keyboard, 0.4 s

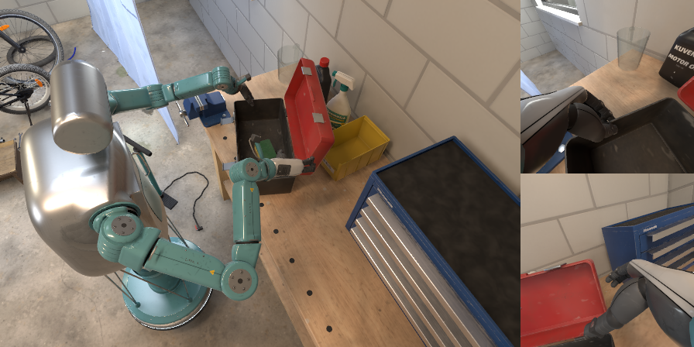R 113 872 635, 27 57 77, 94 0 -33, 85, tips 15 -3 125, 21 97 126, 4 96 126. L -37 1043 1039, 52 82 -22, 9 -31 -95, 0, tips 15 -40 124, 21 -53 125, 4 -56 125. Camera 2027, 0 84 55, 100 0 0

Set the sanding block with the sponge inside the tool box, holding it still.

R> d8 f1 w2 L> thumb -1 9 4 index 1 -5 2 middle 0 -3 2
